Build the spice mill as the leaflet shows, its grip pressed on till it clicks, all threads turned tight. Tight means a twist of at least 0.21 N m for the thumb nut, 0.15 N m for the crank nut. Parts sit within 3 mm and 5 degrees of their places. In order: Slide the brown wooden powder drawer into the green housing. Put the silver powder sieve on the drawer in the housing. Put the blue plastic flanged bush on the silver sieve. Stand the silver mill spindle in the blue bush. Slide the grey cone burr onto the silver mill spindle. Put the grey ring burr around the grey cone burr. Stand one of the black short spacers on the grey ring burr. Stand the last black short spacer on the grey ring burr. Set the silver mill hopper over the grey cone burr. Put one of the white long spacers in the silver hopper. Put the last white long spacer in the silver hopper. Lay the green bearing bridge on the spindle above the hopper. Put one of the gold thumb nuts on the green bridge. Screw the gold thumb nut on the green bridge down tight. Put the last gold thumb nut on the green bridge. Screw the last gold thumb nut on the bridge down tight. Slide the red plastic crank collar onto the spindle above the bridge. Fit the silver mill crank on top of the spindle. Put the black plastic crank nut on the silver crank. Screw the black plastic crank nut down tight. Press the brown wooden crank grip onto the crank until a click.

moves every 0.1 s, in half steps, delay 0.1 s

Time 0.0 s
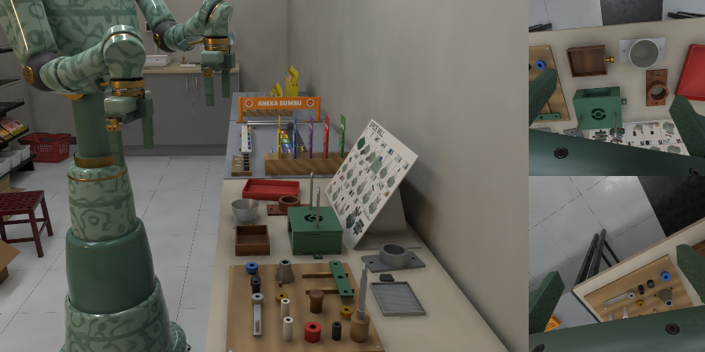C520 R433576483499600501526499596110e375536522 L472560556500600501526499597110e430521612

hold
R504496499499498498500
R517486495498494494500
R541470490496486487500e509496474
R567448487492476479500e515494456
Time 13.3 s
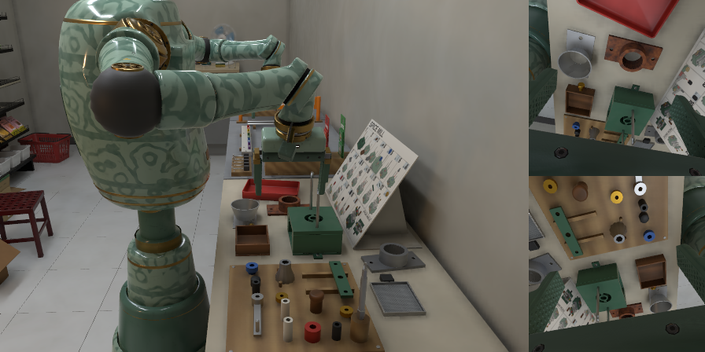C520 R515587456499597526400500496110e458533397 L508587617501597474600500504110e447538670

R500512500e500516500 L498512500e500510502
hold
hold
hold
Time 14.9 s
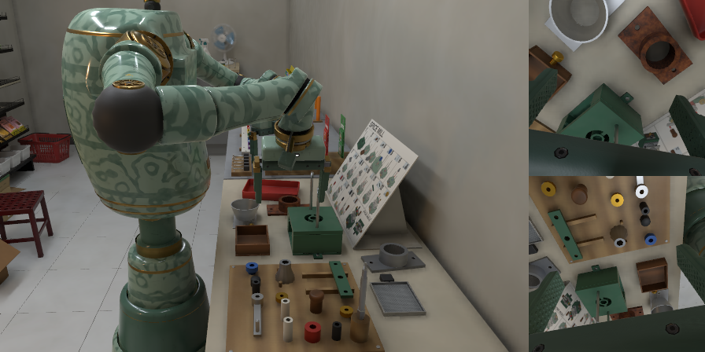C520 R515589456499597526400500496110e458535397 L508610573502600498577500563110e483567642

L496522450506478502500
L497510474502488502500
L498504494
L500500500
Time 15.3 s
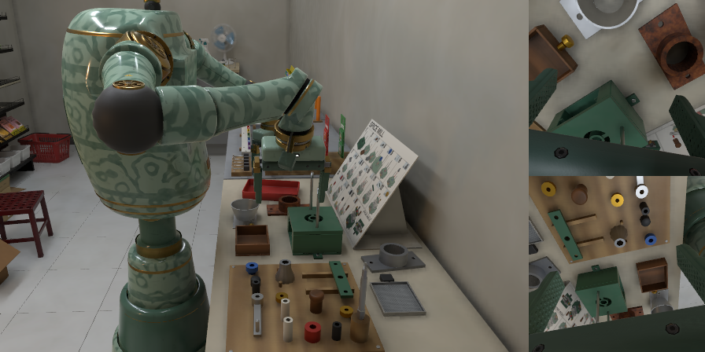C520 R515589456499597526400500496110e458535397 L507613566500600501570499571110e488569635

hold
L498502498500502500500
L489524484500516500500
L477548467500532500500
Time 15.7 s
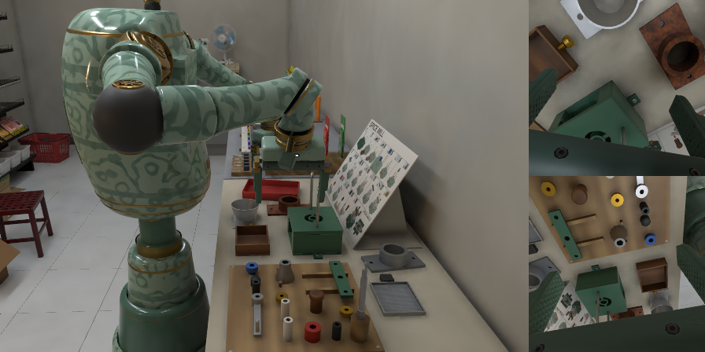C520 R515589456499597526400500496110e458535397 L507614566500600501572499569110e488569634

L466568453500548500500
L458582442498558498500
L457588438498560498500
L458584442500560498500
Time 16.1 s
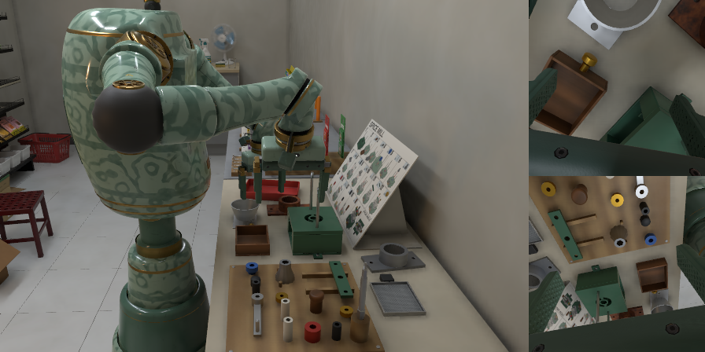C520 R515589456499597526400500496110e458535397 L500630555500600501592499538110e483580626

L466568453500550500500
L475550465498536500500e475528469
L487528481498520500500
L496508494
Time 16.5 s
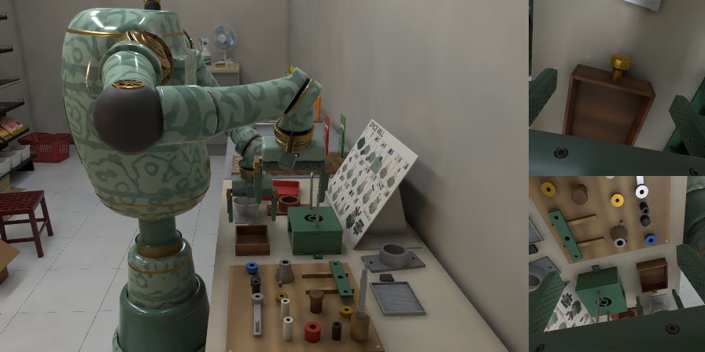C520 R515589456499597526400500496110e458534397 L493644545500600501600500505110e477590615

hold
hold
L502510490
L505522480
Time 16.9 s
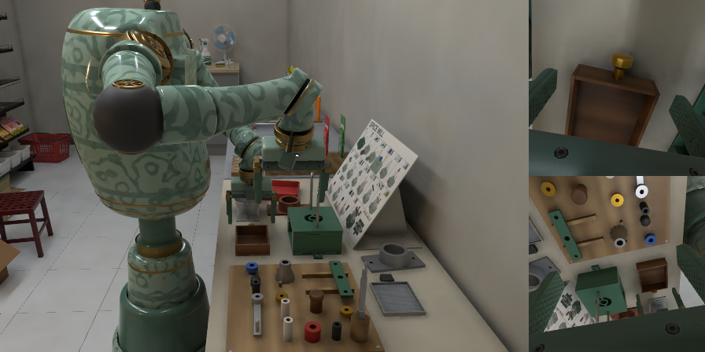C520 R515589456499597526400500496110e458535397 L493645544500600500600500505110e477590614

L505530484500500498500
L502532492
L500532500
L500530502
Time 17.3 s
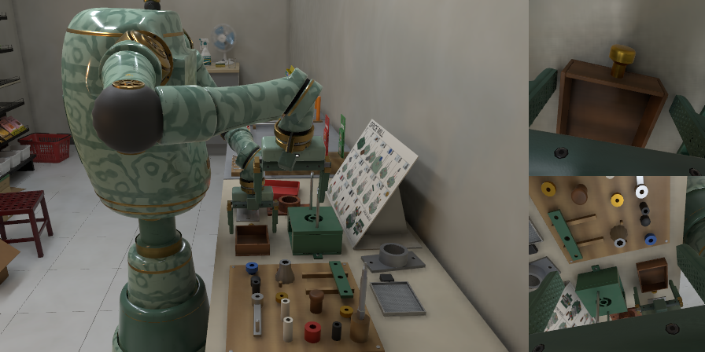C520 R515589456499597526400500496110e458535397 L494651542501600501600499505110e476591612

L500518500
hold
hold
hold
L500500502500500500460
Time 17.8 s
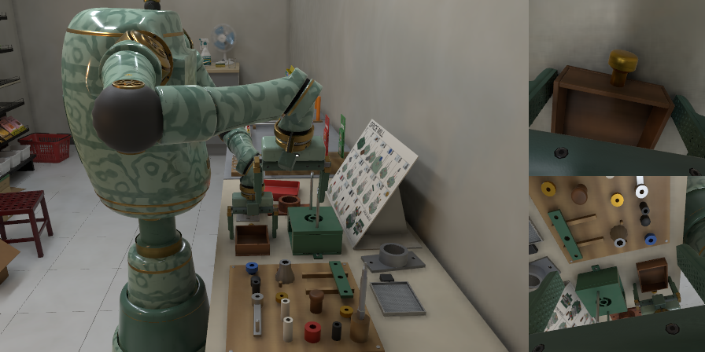C520 R515589456499597526400500496110e458534397 L494654542501600501600499505110e475592611

L500500500500500500460
L500498500500500500460
L498498500500500500490
L498494500500500500490
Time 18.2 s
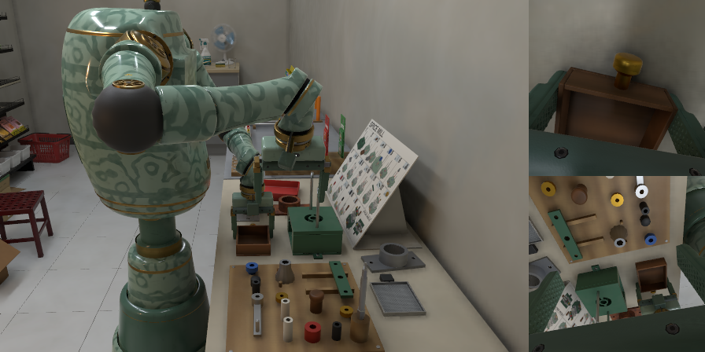C520 R515589456499597526400500496110e458535397 L494654542501600501600499505091e475592611

L498474500500498500490
L496456500500492500500
L484460499500472500500
L472476499500448500500
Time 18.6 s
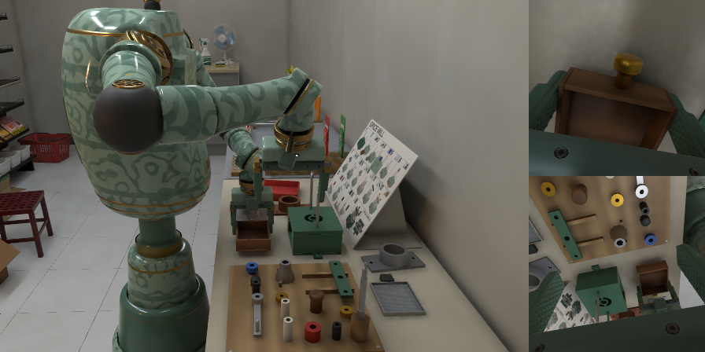C520 R515589456499597526400500496110e458534397 L493648542501600501599499511091e475592612

L466490499500436500500
L466498499500434502500
L472500497500434500500
L480498493500434500500
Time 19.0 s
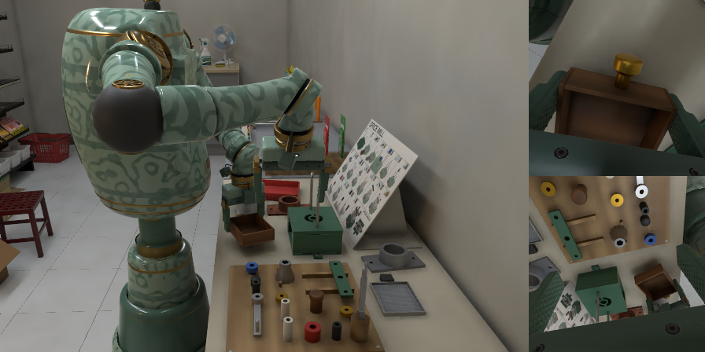C520 R515589456499597526400500496110e458535397 L487646542501600501583499555091e469595611

L490496490498436500500
L499496488498436500500
L511498486500434500500
L521498485500434500500
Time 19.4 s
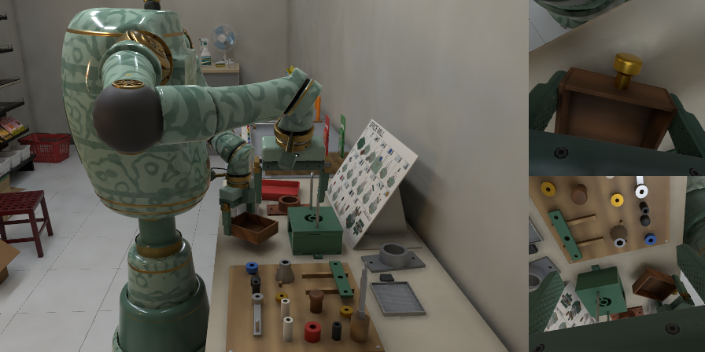C520 R515589456499597526400500496110e458535397 L485646540501600500547499588091e465598607

L525502481500434498500
L527510481500438498500
L521524487500458498500
L510534494500478500500
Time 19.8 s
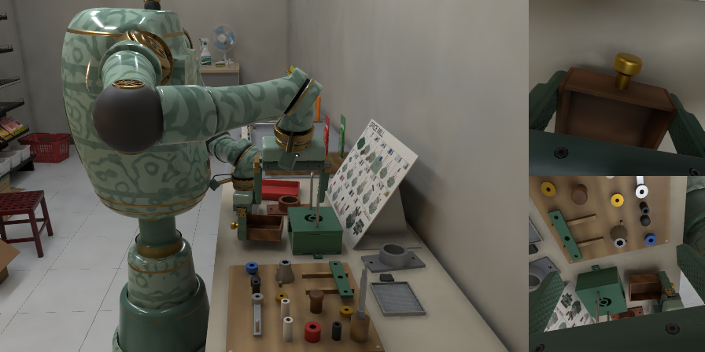C520 R515589456499597526400500496110e458535397 L491648536501600501502499600091e463600601

L504524500
L500508500498498498500
hold
hold
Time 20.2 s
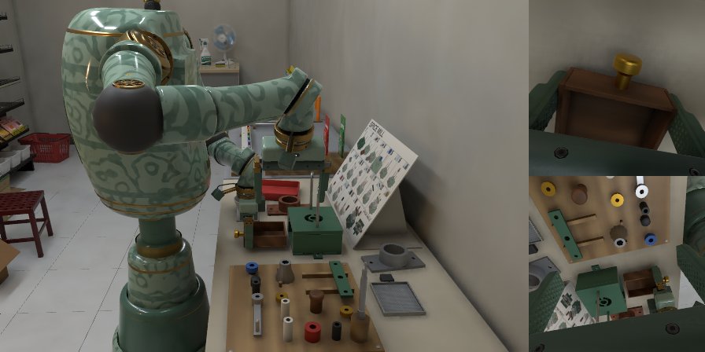C520 R515589456499597526400500496110e458535397 L491652535501600501496499600091e462600601

L506504500500508500500
L512510503500514502500
L516506503
L514502501500504500500
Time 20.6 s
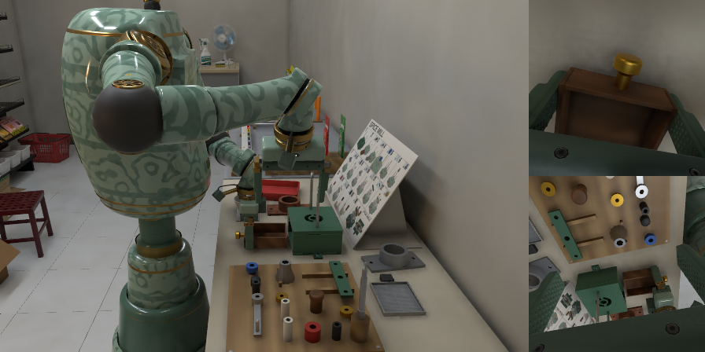C520 R515589456499597526400500496110e458535397 L493653536500600501501499600091e464599601

L508504500
L508508502
L508506510500500498500
L507502516500498498500
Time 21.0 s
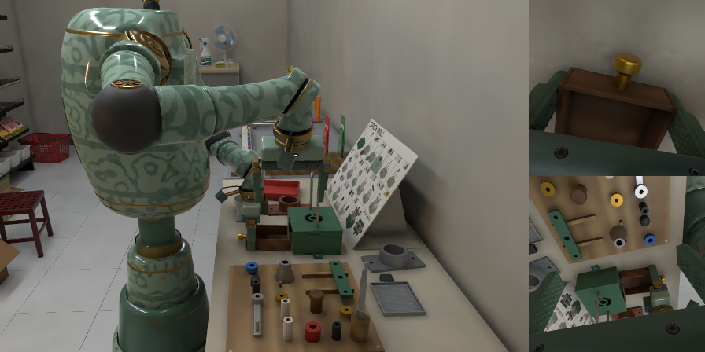C520 R515589456499597526400500496110e458534397 L494654536500600501502499600091e464599601

L512502509500490498500
L514502497500484498500
L514502495500488498500
hold
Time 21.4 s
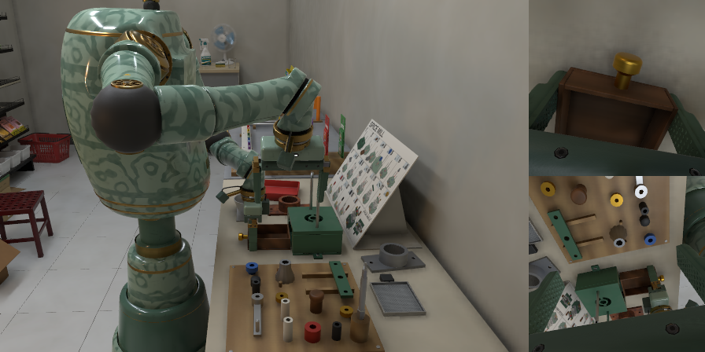C520 R515589456499597526400500496110e458534397 L494654536500600501495499600091e464599601

hold
L502500502
L498498500
L492498500
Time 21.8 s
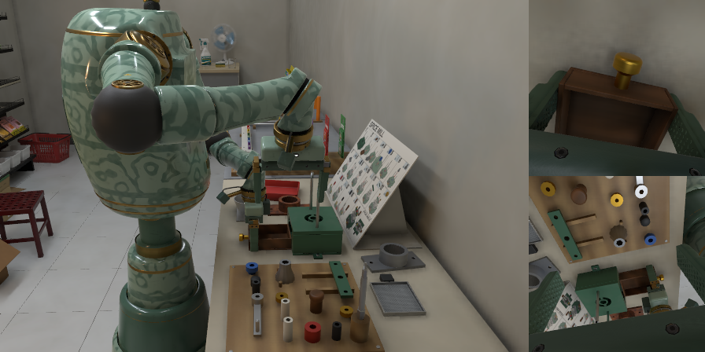C520 R515589456499597526400500496110e458535397 L495654536500600501494499600091e464600600

L486496499
hold
hold
R500500500
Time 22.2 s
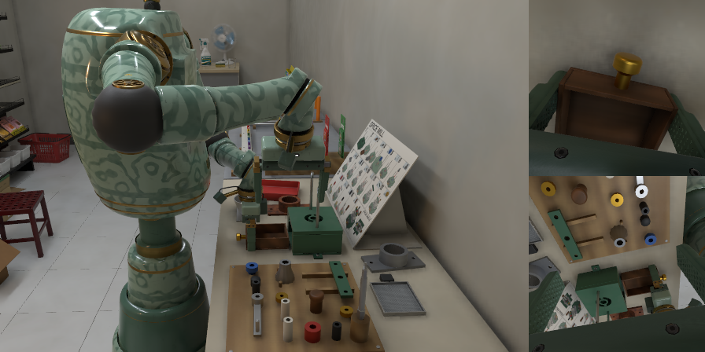C520 R515589456499597526400500496110e458535397 L493654536501600501494499600091e463600601

hold
hold
L500498500500510502500
L500500500500518502500
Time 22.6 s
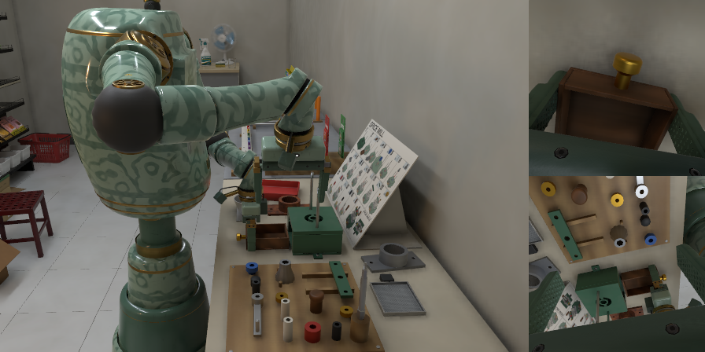C520 R515589456499597526400500496110e458534397 L493654535500600501497499600091e463600601

L506500500500514502500
L512500503
L510504502
L506508504502500498500
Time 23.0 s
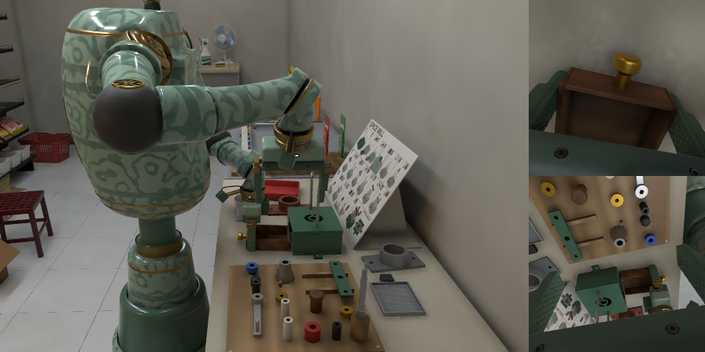C520 R515589456499597526400500496110e458534397 L494654535499600501502499600091e464599601

L507508512
L507508518502496500500
L512506511500488500500
L514506499502484500500
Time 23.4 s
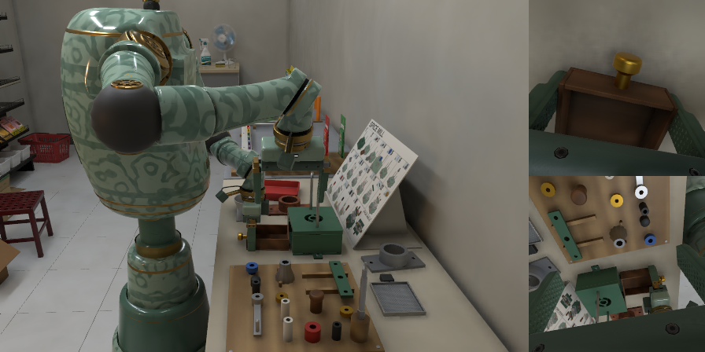C520 R515589456499597526400500496110e458534397 L494655536499600501499499600091e464599601

L512506497502488498500
hold
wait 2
L504504502
L498504502
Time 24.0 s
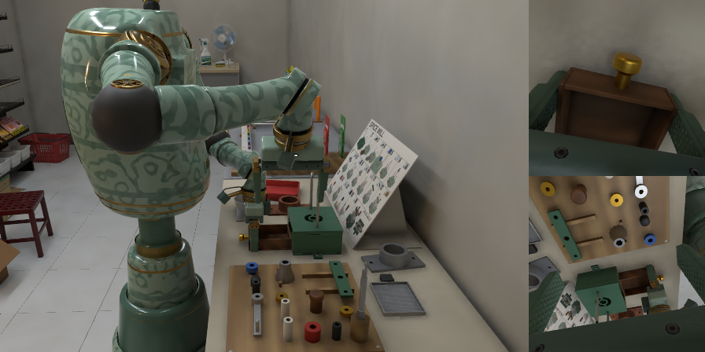C520 R515589456499597526400500496110e458534397 L495655535499600501494499600091e464599600

L492502502
L486502499
hold
hold
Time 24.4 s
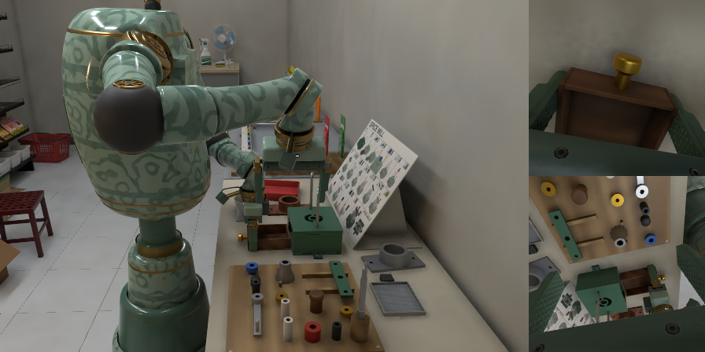C520 R515589456499597526400500496110e458534397 L493655535500600501494499600091e463600600

L498502502
hold
L498500502500502500500
L498496504500510502500
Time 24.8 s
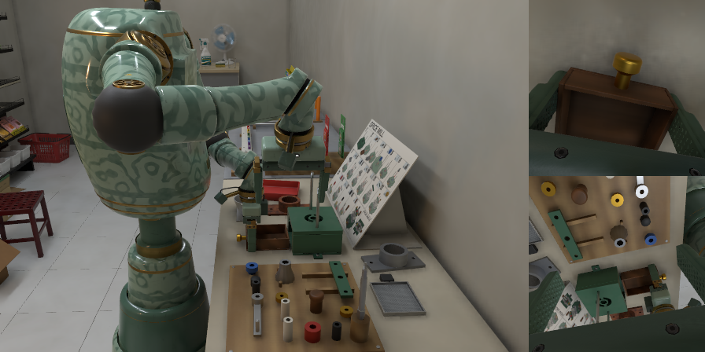C520 R515589456499597526400500496110e458534397 L493654535500600501494499600091e463600600

L500492504502518502500
L506492502
L512496501500504500500
L508504500
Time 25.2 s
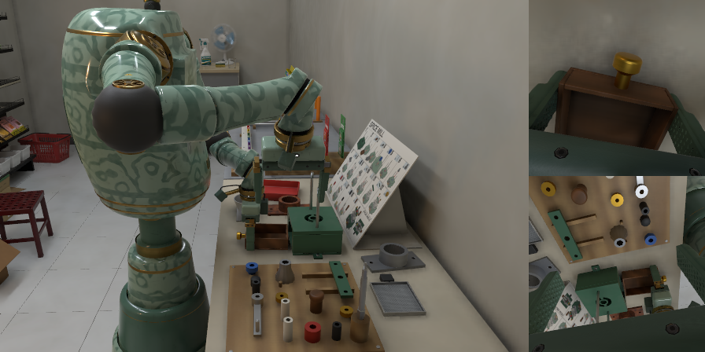C520 R515589456499597526400500496110e458534397 L493654536499600502502498600091e464599600

L506508504
L505508512
L505504516500498500500
L510502508502490500500
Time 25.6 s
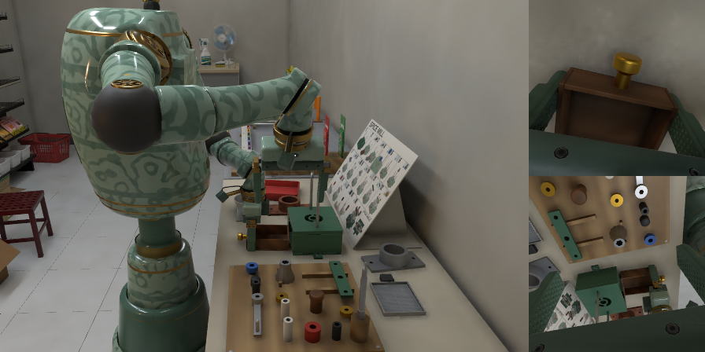C520 R515589456499597526400500496110e458534397 L494655537499600501503499600091e464599602

L514500495502484500500
L512500495502486500500
hold
L508502504
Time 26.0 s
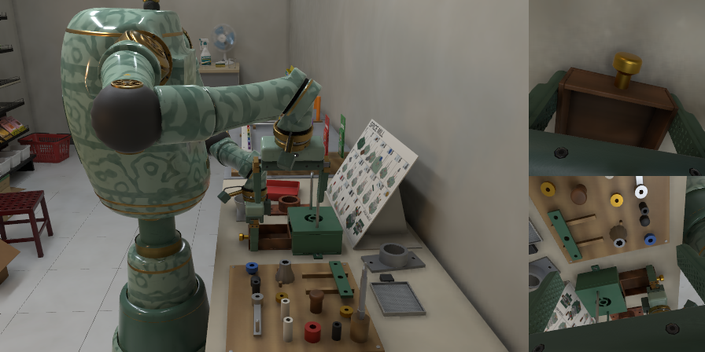C520 R515589456499597526400500496110e458534397 L495654536498600501494499600091e464600600

hold
hold
L502500502
L496500502
L490498500
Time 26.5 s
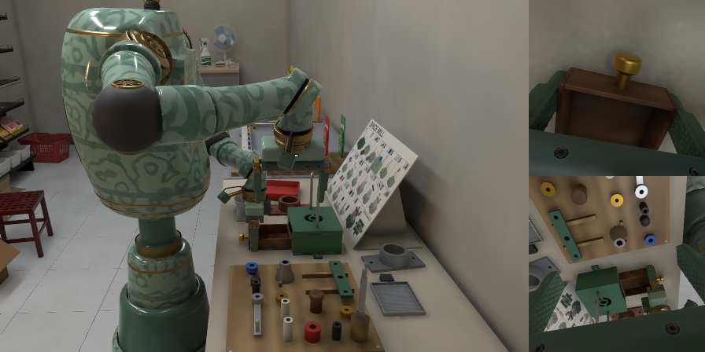C520 R515589456499597526400500496110e458534397 L494654536498600501494499600091e463600600

L486496499
hold
hold
L500500500
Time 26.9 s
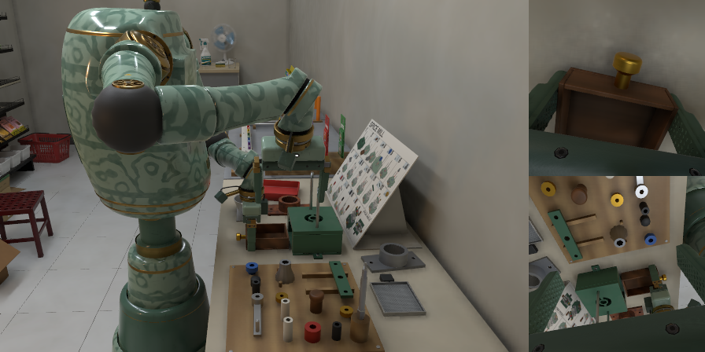C520 R515589456499597526400500496110e458534397 L493654536498600501494498600091e463600600

hold
L500498500500502500500
L500498504498512500500
L502496506498518500500
L506498504500512500500
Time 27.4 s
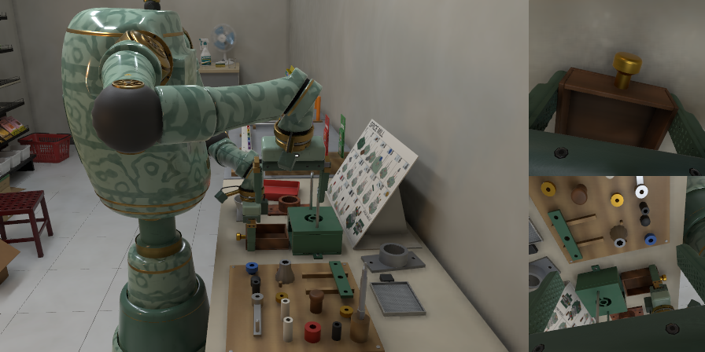C520 R515589456499597526400500496110e458534397 L493654536498600501498499600091e463600600

L510500500
L508504500
L506508502
L506508510
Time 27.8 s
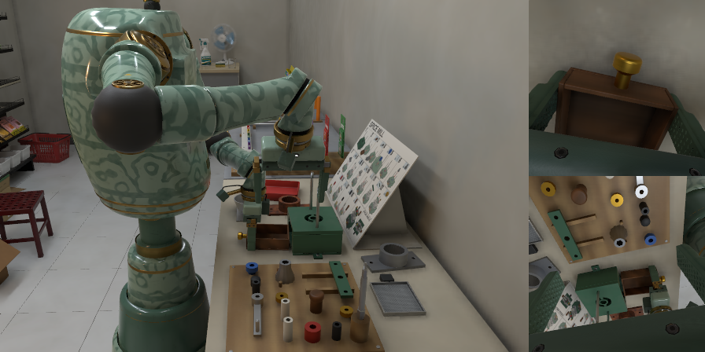C520 R515589456499597526400500496110e458534397 L494654536498600501502499600091e464599601

L505504518500500500500
L510504508500490500500
L514504497502484500500
L512504495500488500500
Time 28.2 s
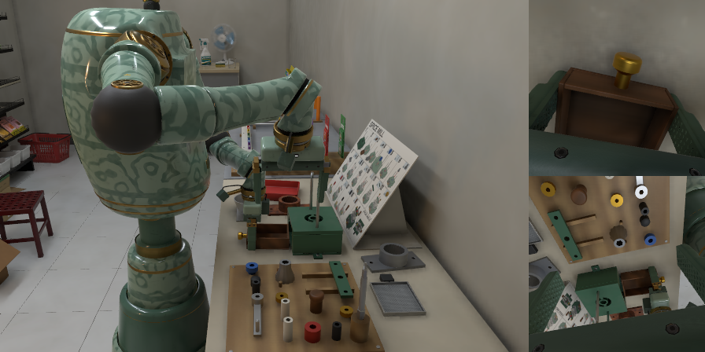C520 R515589456499597526400500496110e458534397 L494655537498600501498499600091e464600601

hold
hold
L502502504
L496500502
L490500500
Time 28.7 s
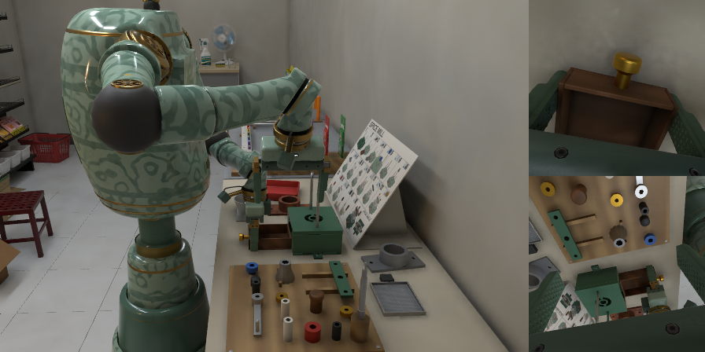C520 R515589456499597526400500496110e458535397 L495655536498600500495499600091e463600600

L488498499
L490498500
hold
hold
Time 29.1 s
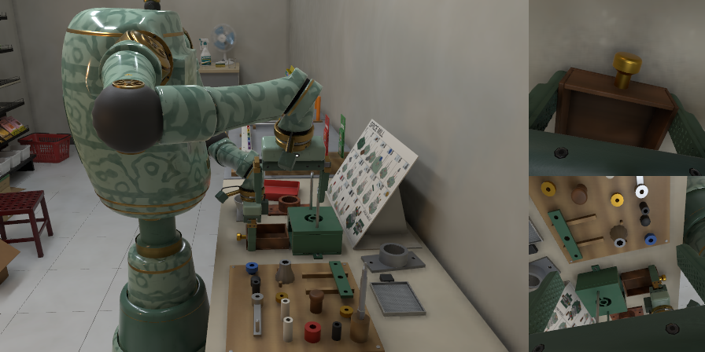C520 R515589456499597526400500496110e458534397 L493654536498600501495499600091e462600601

hold
L500496496500510500500
L502494492500518500500
L508494494502514500500
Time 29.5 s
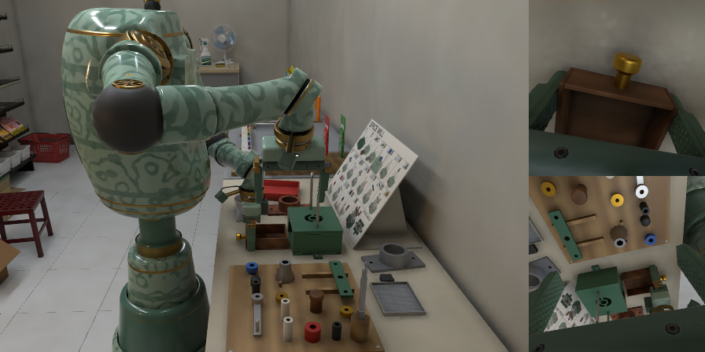C520 R515589456499597526400500496110e458534397 L493654536498600501497499600091e463600600

L512498499
L508504502500500500500
L508508504
L507508512
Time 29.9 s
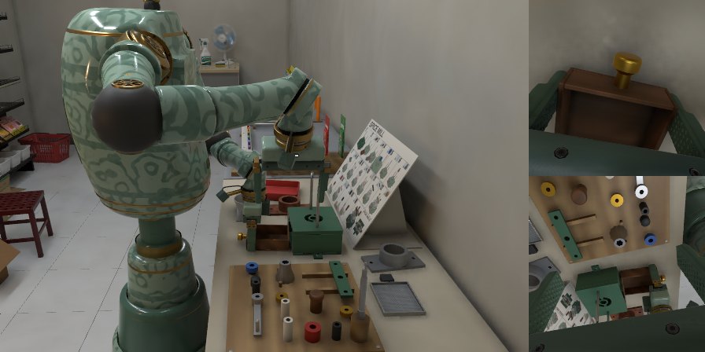C520 R515589456499597526400500496110e458534397 L494654535497600501503499600091e464599599

L507504516500498500500
L512504509502490500500
L514502497502482500500e508498492
L514502497e508498494
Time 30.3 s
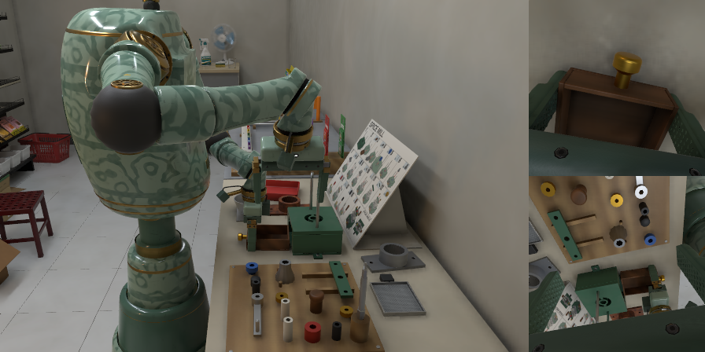C520 R515589456499597526400500496110e458535397 L494655535497600501498499600091e464599599

L510502502500496498500
hold
hold
L504500504
L498500504
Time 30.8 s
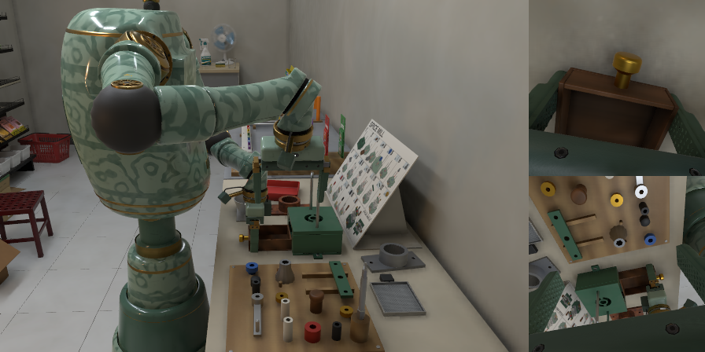C520 R515589456499597526400500496110e458535397 L495655535497600500495500600091e464600599

L492498502
L488498499
L490498500
hold
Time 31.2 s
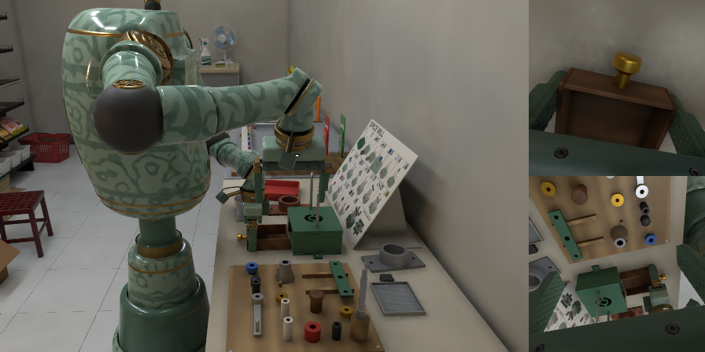C520 R515589456499597526400500496110e458535397 L493654535498600500495499600091e463600600

hold
hold
L500500502502510502500
L502502506502518502500
L506500504500514500500
